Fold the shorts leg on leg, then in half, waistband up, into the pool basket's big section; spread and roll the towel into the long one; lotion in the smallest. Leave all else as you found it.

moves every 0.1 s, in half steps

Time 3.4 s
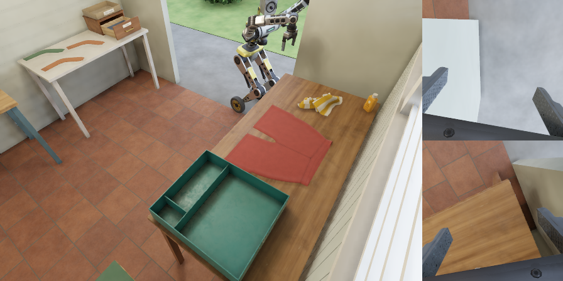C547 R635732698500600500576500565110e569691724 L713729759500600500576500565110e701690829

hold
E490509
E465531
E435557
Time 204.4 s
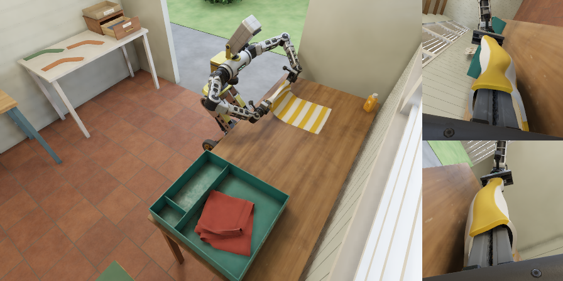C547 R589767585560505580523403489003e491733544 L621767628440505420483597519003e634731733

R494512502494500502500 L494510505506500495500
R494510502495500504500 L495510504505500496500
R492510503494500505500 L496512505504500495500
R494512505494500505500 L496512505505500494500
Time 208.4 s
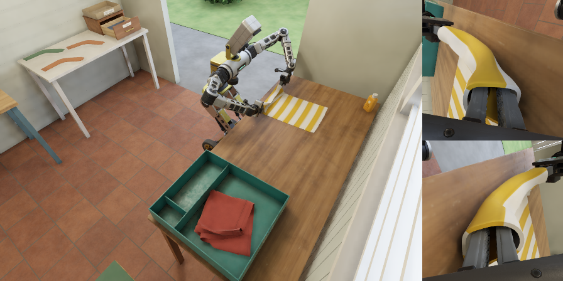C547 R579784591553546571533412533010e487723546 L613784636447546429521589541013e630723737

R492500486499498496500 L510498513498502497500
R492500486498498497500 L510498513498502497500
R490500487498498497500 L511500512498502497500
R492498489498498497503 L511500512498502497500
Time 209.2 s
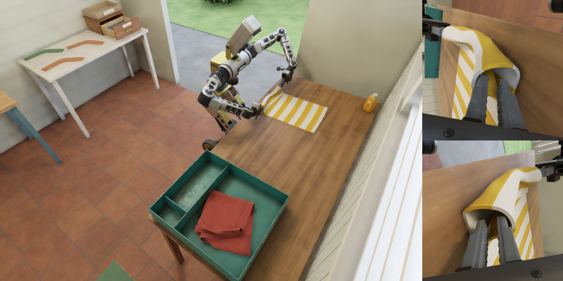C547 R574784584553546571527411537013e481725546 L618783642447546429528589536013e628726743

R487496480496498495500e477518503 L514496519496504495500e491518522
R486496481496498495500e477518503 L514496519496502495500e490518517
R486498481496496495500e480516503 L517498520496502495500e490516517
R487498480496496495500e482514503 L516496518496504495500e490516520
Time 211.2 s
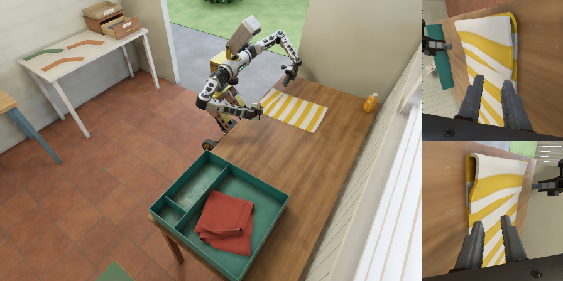C547 R575778576553547571496418557025e477732546 L626778644447547430556582513025e627733746

R500500500448454431500 L501500502448546431500
R500500500447454430503 L501500502447546430503
R500500500448454429500 L500500500447548430500
R500500500448454429504 L499500498448548429504
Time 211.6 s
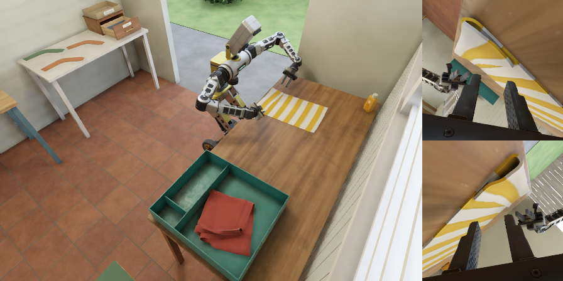C547 R575778576553547571441461570032e476736546 L626778644447547430584539463031e627736747

R500500500447454430500 L500500500450546430500
R500500500447454430503e500504500 L498500501448546431503
R500500500447454430500 L500500500447548430500e500502500
R500500500448454429503 L500500500447548430503
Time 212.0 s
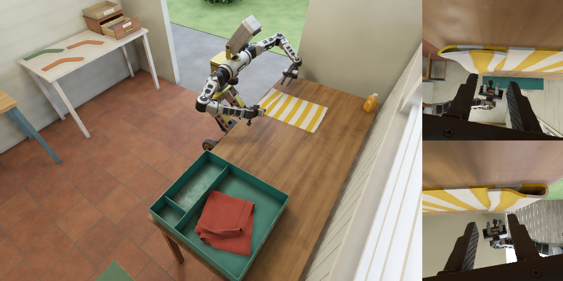C547 R575778576553547571415525547039e476737546 L626779644447548430569476432038e627738748

R500502500448452429500 L500500500447546430500
R500500500447454430503 L501502502447546430503
R501500502447454430500 L502500499448548429500
R500500500447454430503 L500498500448548429503
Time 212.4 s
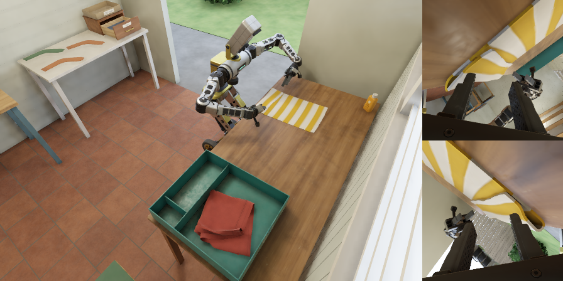C547 R575778576553547571435576499045e475740546 L626779644447548430517425436044e627739748

R500500500447454430500 L500500500448546431500
R500500500448454429504 L500500500448546431504
R500500500448454429500e499504498 L500500500447548430500e500502500
R500500500447454430503 L500500500448548429503
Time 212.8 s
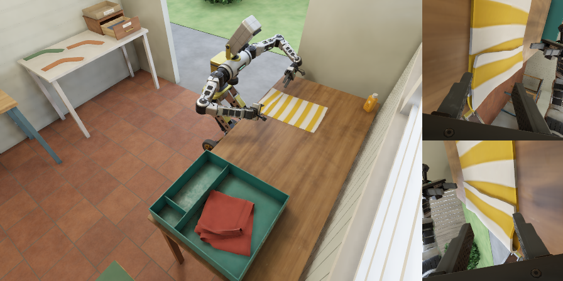C547 R575778576553546571489587452052e475741546 L626778644447548430456414474051e627741748

R500500500447454430500 L500500500447546430500
R500500500447452430503 L500502500448546431503
R500500500447454430500 L500500500447548430500
R500500500450454430503 L500498500448548429503
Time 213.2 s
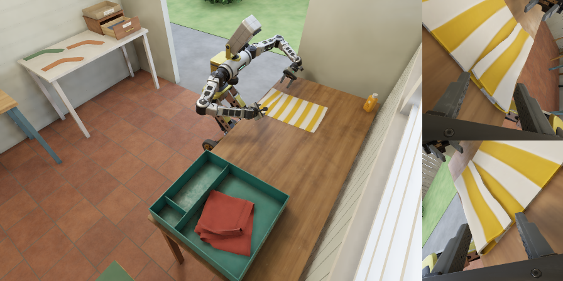C547 R575778576553547571548552429058e475743546 L626779644448548429418448526057e626742749

R500500500450454430500 L500500500448546429500
R500500500450456435500e502500499 L500500500450544435500
R500500500469472459500 L500500500470528460500e502500499
L500500500489510486500
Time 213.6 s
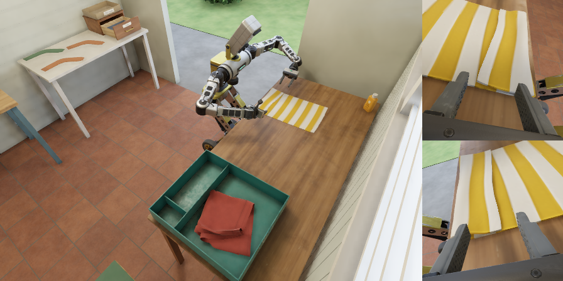C547 R575778576553547571580501440061e475743546 L626779644448548429419499559060e626744749

R500500500499498498500
R500500500500500500500
hold
R501502502 L499500498
R506506515 L490504487
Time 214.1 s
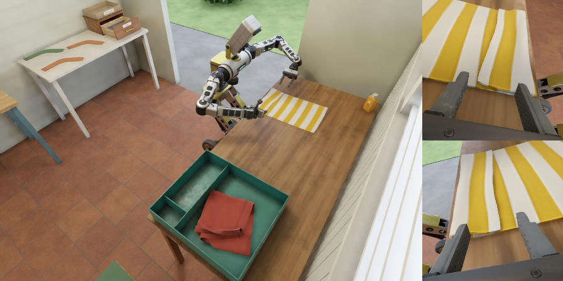C547 R575778576553547571580500440061e475743546 L626779644448548429420500559060e626743749

R512510529 L481510474501500502500
R514512535501502502500 L474512469
R517512535 L474510469
R517510535 L474510469
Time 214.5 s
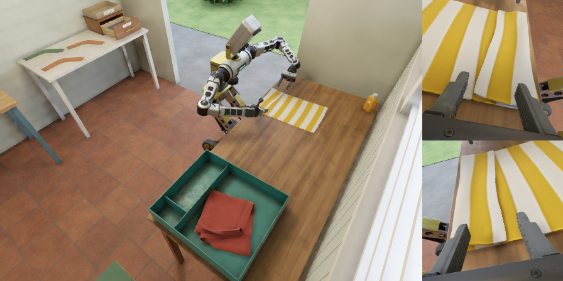C547 R577780582553547571580501440061e478744546 L621780639447548429420499559060e629744745

R515512534 L474512469500500503500
R515512534 L474512469e515498474
R515512534501502502500 L477512473e511500479
R510516523 L486514481500498500500e508502484
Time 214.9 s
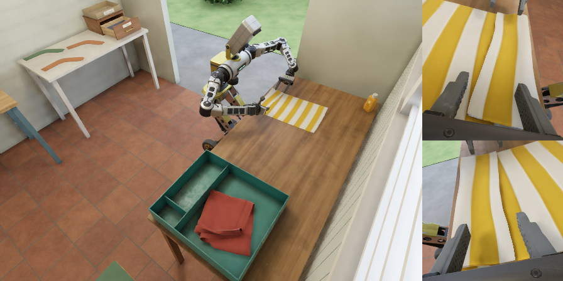C547 R581783590553547571580502439061e481745545 L615783631447547429420499560060e631745740

R504520509 L493520490
R502522503 L496520495
R502520503 L498520497
R501514502 L499514498
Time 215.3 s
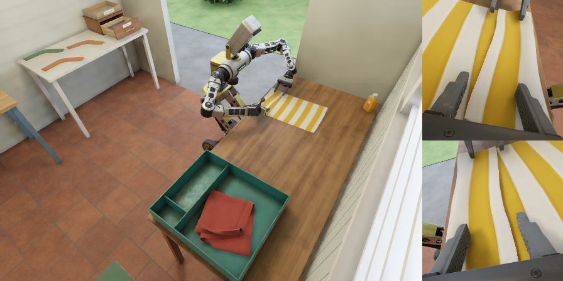C547 R582787592553547571579502439061e483747545 L614787630447547429419498559060e632746738

hold
R500500500
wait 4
L500498500
hold
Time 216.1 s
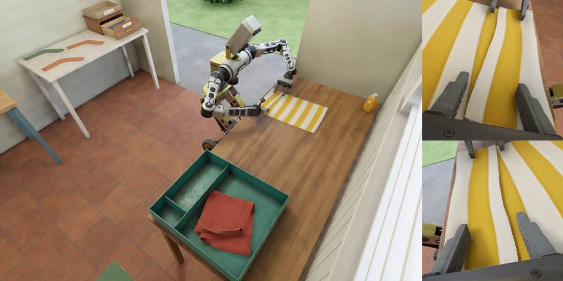C547 R582788592553547571579502439061e483747545 L614788630447547429419498559060e632746738

hold
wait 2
R500502500 L502502499
R500504500
L500504500
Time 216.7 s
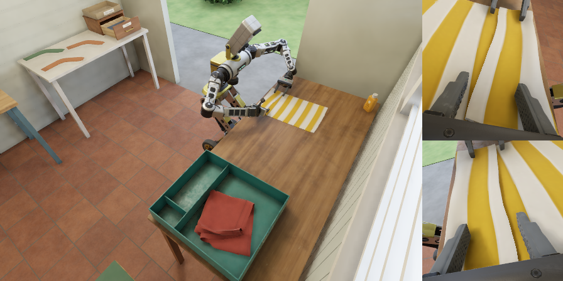C547 R582789592553547571579502439061e483747545 L614788630447547429419498559060e632746738

R500504500
hold
hold
R500502500
R500504500 L500502500
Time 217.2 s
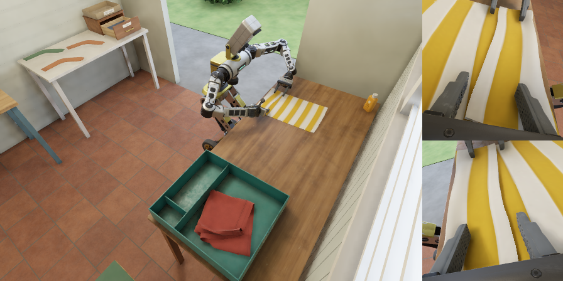C547 R582789592553547571579502439061e483748545 L614788630447547429419498559060e632746738

R500504500
R500504500
hold
hold
L500504500
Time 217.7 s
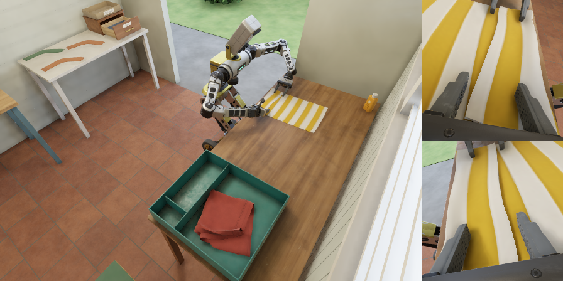C547 R582789592553547571579502439061e483748545 L614789630447547429419498559060e632746738

R500502500499500498493 L500506500500500500494
R498502501 L498504501
R497502502498500501490 L495502504500500500493
R495504504 L494502505
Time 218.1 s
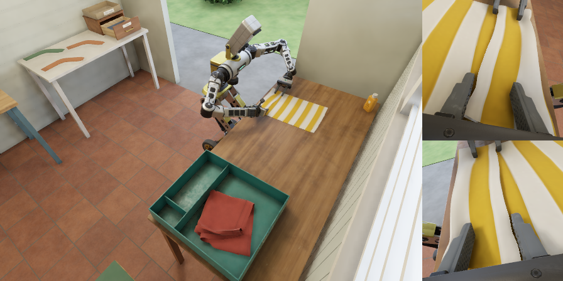C547 R582789592553547571579502439049e483748545 L614789630447547429419498559047e632747739

R494502505500500500492 L494502505500500500494
R492502506 L494502505
R494504505500500500495 L494502505502502499494
R494504505 L494502505
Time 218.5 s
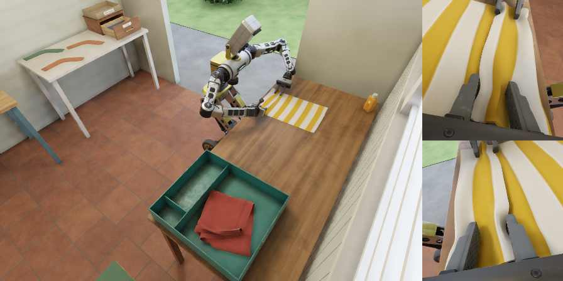C547 R581789593554546571579502439035e482748545 L612789631447547429420498559035e632747739

R494502505498500501494 L495502504500500500494
R492502506 L494502505
R494504505 L494502505
hold
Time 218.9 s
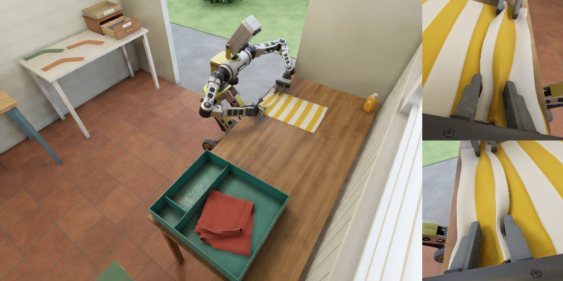C547 R580789594554547570579502439029e481747545 L611789632447547429419498559029e631747740

hold
hold
R495502504500498500493 L497502502502500499493
R492502506500498500490 L494502505502500499490
R492502506500500500493 L494502505500500500493
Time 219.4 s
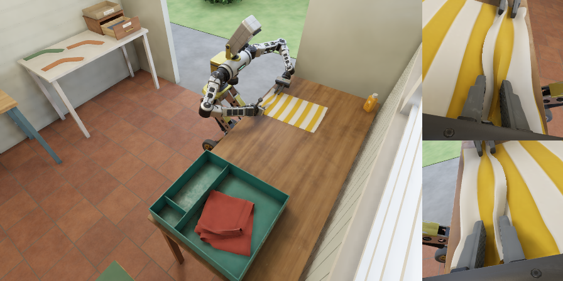C547 R579789594553546571579502439019e480747545 L611789632447547429419498559019e631746741

R493504508498500501490 L494502505500500500490
R492504506498500501492 L492504506500500500492
R492504506500500500495 L492506506503500500495
hold
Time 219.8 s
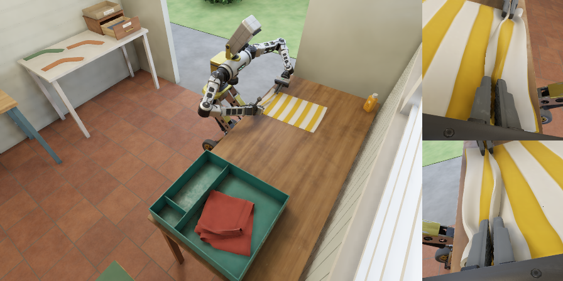C547 R577789596554546570579501439005e478747546 L609789633447546429419499559007e630746742

hold
hold
hold
R498506501500498503490
hold
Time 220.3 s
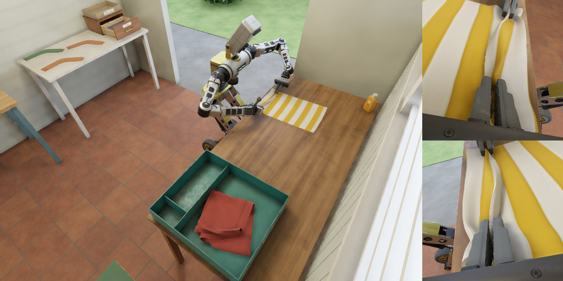C547 R577789596554546570579501439005e478747546 L609789633448547429419499559007e630746742

hold
R500490497505504504500 L500492503502502506500
R504472495511508504500 L501476502501502512500
R505462494514508505500 L506464501500500513500
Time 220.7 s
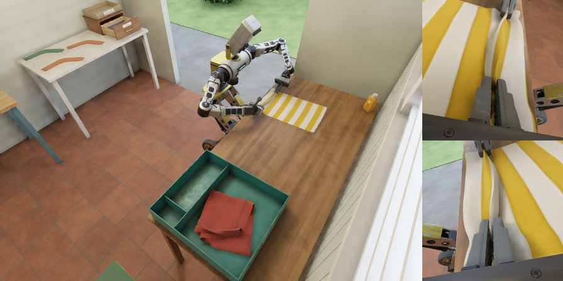C547 R578786595555545571578505437005e478747546 L609786634445545429420495559006e630746742

R507460492515508506500 L506460501499500516500
R508464491522508509500 L506464498503496523500
R508468491530506513500 L505470496506490531500
R510472493534506515500 L506472498507486535500
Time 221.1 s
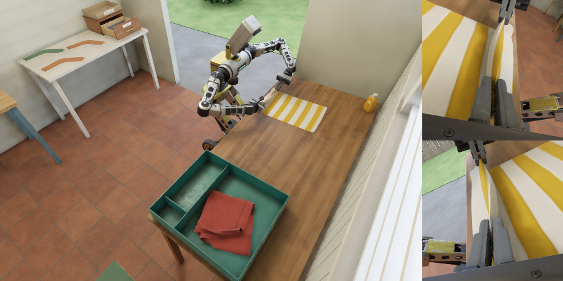C547 R579779594556538573574516435005e478746546 L610779633441538429420483557006e630746743

R510472493533506517500 L506472498506486538500
R508470491533506517500 L508472497505486536500
R509470488535506516500 L508470497505486536500
R510472490534506515500 L509470498505488536500
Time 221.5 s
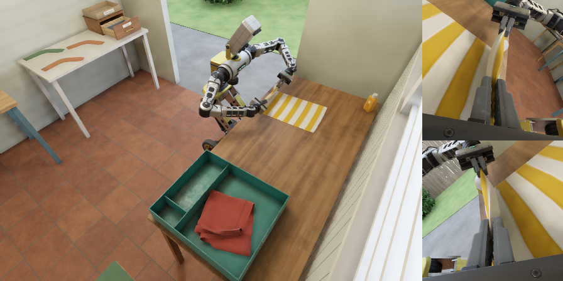C547 R581773592555526579568541439005e480747545 L611773632440525424422460548006e629747744

R510474490532506516500 L509472498507488535500
R507478492529506518500 L509478498508490534500
R505484494529504521500e506496498 L506484498511494534500
R505488494527502522500e510492497 L504488499513496533500e504494495
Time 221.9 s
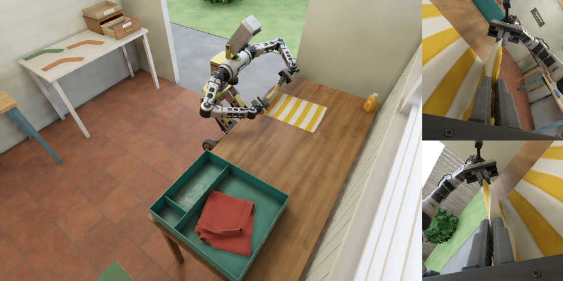C547 R583767591556513582557565450005e481748545 L613767632441513420434435538006e629747745

R504488492525500523500 L504488499513496530500
R504488492524502522500 L506486498513496530500
R505488494525502523500 L506488498511496532500
R505488494525502523500 L506488498511496532500
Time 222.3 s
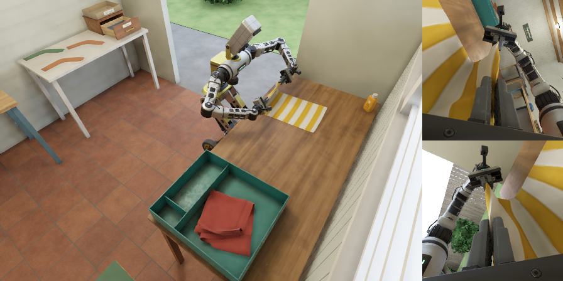C547 R585765589555507583545582463005e483747544 L614765631441506419450418530006e629746744

R507488492525502523500 L507488500511496532500
R507488492526502521500 L507488500513496530500
R505488494524500519500 L506488498512496529500
R501492494515500514500 L504492499507498520500
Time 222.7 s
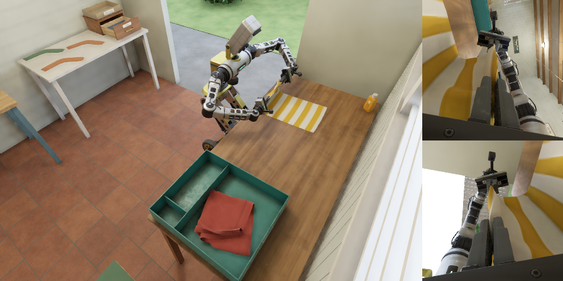C547 R586762588555500583531593479005e485747544 L615762630443500418469407521006e629746744

hold
hold
hold
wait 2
R500502497508500514500 L503502500508500511500
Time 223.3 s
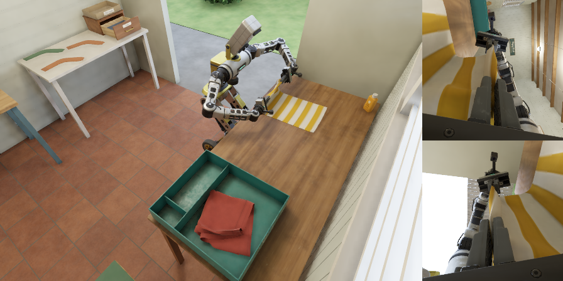C547 R586761588555499583527595482005e485747544 L615762630443499418474405519006e629746744

R502500496518500527500 L504500499518500524500
R504500495521500531500 L506500501521500531500
R502502496521500531500 L506500501523500533500
R502502496520500533500 L504500499521500531500
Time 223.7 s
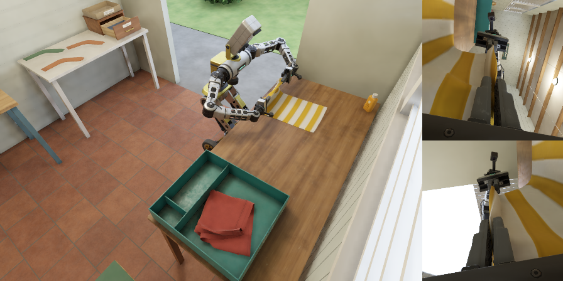C547 R587761587555499583505600498005e486747544 L616761630443499418496400504006e630746743

R502500496520502533500 L504500499523500530500
R504500495520502533500 L504500499523500530500
R502500493523500533500e504488499 L504500499521500531500e505488494
R501502494523500533500 L504500499521500531500
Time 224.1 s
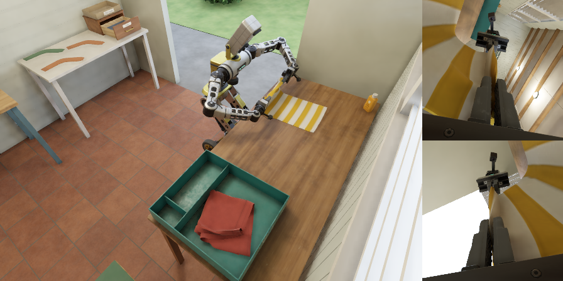C547 R588761587556499583484598511005e487745544 L617761629443499418516402490006e630744742

R502500496521500531500 L504500499523500530500
R502500496520500533500 L504502499523500530500
R504500495520500533500 L506500498521500531500
R502502496520500533500 L504500499521500531500
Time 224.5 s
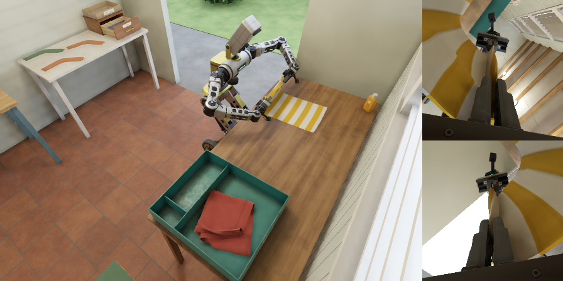C547 R589761586556500583460587528005e488744544 L618761629444499417541413473006e631743742

R502502496523500533500 L504502499523502533500
R502500496523500533500 L504500499523502533500
R502502496520500533500 L504500499523500530490
R502500496520500533500 L504500499523500530500
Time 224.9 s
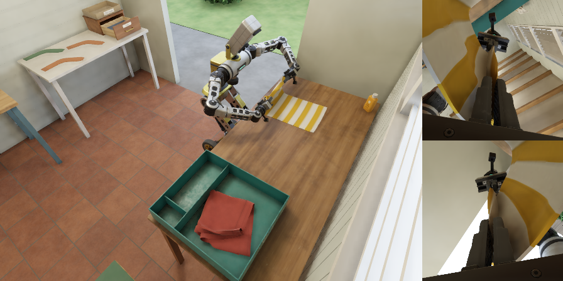C547 R589761586556500583441570540005e489743543 L618761628444500417559430460005e631742741

R504500495521502531500e504486499 L504500499521500531500e503496500
R504502495523502533500 L504500499521500531500
R502502496521500534500e502496499 L504500499523500530500e504488495
R501502494520500533500e504492499 L506500498524500532500e502492496
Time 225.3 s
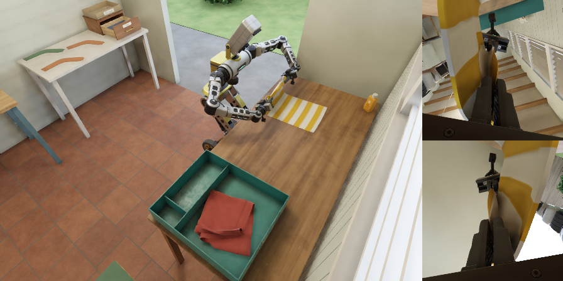C547 R590761585556500583427547550005e490741543 L619761628444500417573453450005e632741740

R501502494520500533500 L506500498523500533500
R504502495520500533500 L504504499521500531500
R504502495521500531500 L504502499521500531500
R502502496521500531500 L504500499521500531500
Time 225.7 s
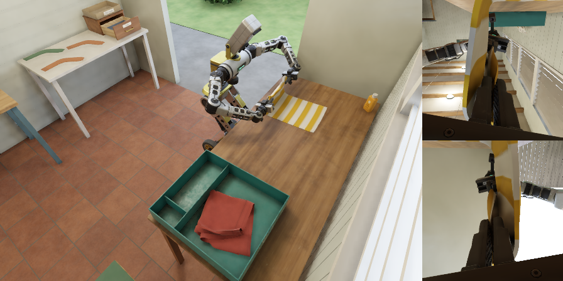C547 R591761584556500583419521555005e491739543 L620761627444500417581479445005e632740739

R502502496521500531500 L504502499521500531500
R502504496520500533500e504496502 L504502499521502531500e504482492
R502504496520500533500e506490501 L504502499521502531500
R502502496521500531500 L504502499523500530500
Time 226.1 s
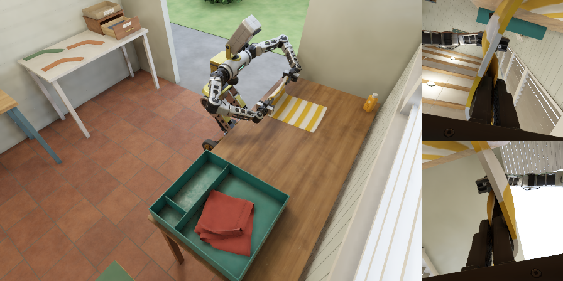C547 R592761584556500583418493556005e492738543 L621761626443500418582507444005e633738737

R504500495521500531500 L504502499523500530500
R504502495521500531500 L504502499521500531500
R502504496520500533500 L504502499521500531500
R502504496520500533500 L504502499521500531500e503486490
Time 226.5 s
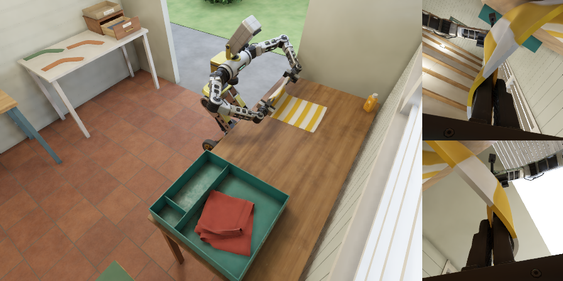C547 R592761583556500583422466553005e494736543 L622761626444500417578534447005e633737736

R501502494521500531500 L504502499521500531500
R502502496521500531500e506488501 L504502499521500531500
R502502496521500531500 L504502499521500531500
R504502495521500531500 L506502501523500530500
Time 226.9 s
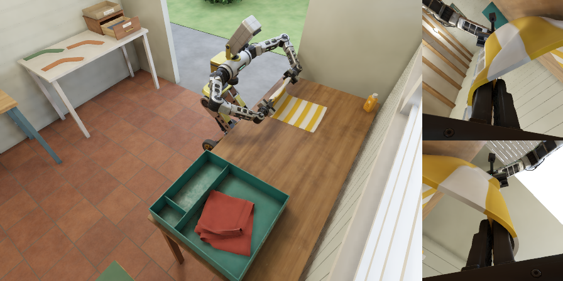C547 R593761583556500583431444546005e496734543 L622762625444499417569556453005e634734735

R504504495520500533500 L504502499524500532500e502504496
R502504496520500533500e504504499 L504502499521500531500
R502504496521500531500 L506504501521500531500
R501504494521500531500 L504502499521500531500
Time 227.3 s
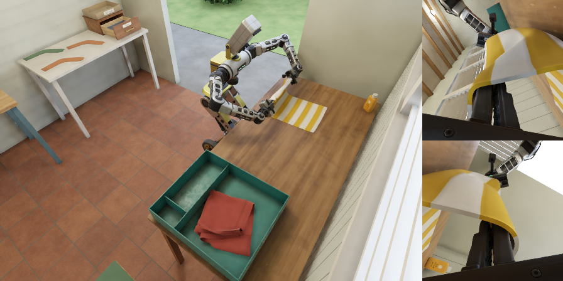C547 R594762582556499583449421534005e497734543 L623762625444500417551579465005e634734734

R501502494520500533500 L504502499521500531500
R502504496521500531500 L504504499521500531500e502506496
R500506497520500530500e500504500 L504504499520500530500
R500506497520500530500 L504504502520500530500
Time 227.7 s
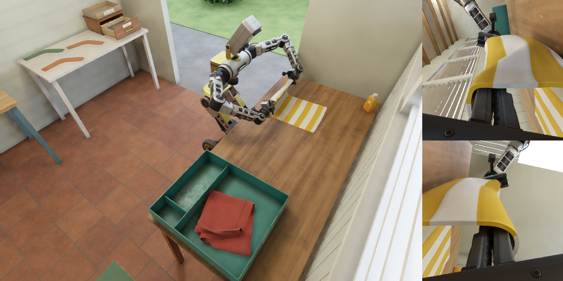C547 R595762581556500583466409523005e498734543 L624762624444499417534591476005e634735733

R499506496520500530500 L501504502522502529500
R499506496519500531500 L503504500522502529500
R499506498519500531500 L503506500520500530500
R499504498520500530500 L504506502520500530500
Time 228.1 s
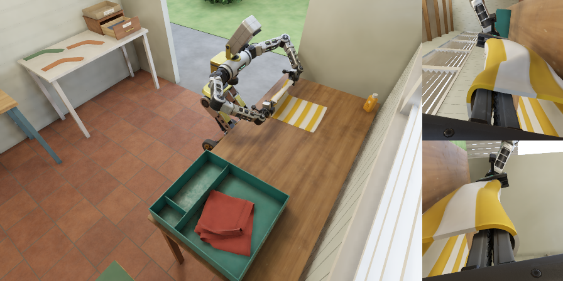C547 R595763581556500583489401507005e499733543 L624763624444500417511599492005e635734732

R500506497520500530500 L504506502520500530500
R499506496520500530500 L503504500522500529500
R499506496520500530500 L503504500522500529500
R500506497520500530500 L503504500520500530500
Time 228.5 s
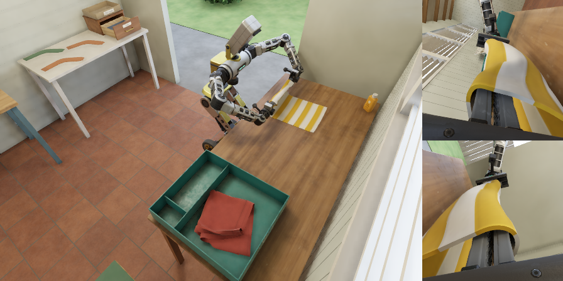C547 R595764581557499582511401492005e500732543 L625764624444500417489599507005e635732731

R499506498518500527500 L504506502519500528500
R498504497510500517500 L502504503512500516500
L500502503505500506500
hold
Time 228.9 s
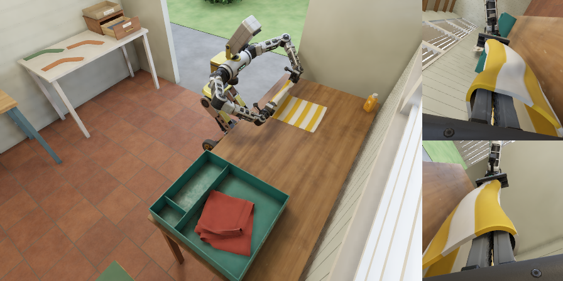C547 R595765581557500582521403485005e501731543 L625765624444500417479597514005e635732730

hold
R488508504495500504500 L493510510505500496500
R477516513492498506500 L482518516507500492500
R472520516489500506500 L477520520508500491500
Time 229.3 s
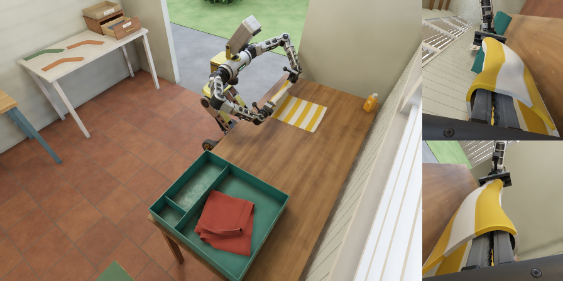C547 R593767583556504583523403489005e499731543 L622767626444504417482597517005e635731732

R474522515488500507500 L477520520511500492500
R474522515488500507500 L477520520511500492500
R472522513488498507500 L477522520510502490500
R472522513486498505500 L479522521510502490500
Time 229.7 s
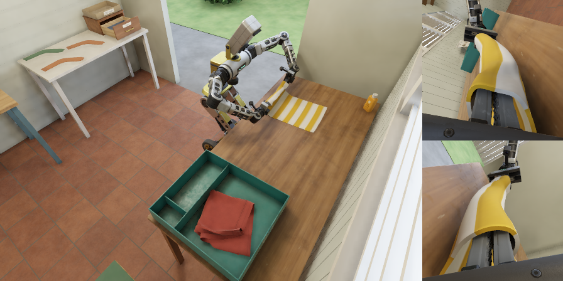C547 R588770586556512582526404496005e494729544 L618770629444512418487596523005e633730736

R474522515486498505500 L477522520510502490500e490486517
R478522511485498504500 L480522517510502487500e493484508
R480522507482498503500 L485522514511502484500
R483524508481498504500 L487524512510502483500
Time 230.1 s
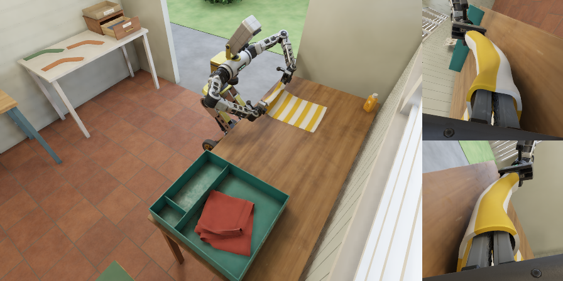C547 R583775589554523581529405507005e491728544 L613775632445523420496595530005e631728738

R483524508480498503500 L488524514510504483500
R485524506480496503500 L490524513510504483500
R485524506480496503500 L488524511510504483500
R485524506480496503500 L487524512510502483500
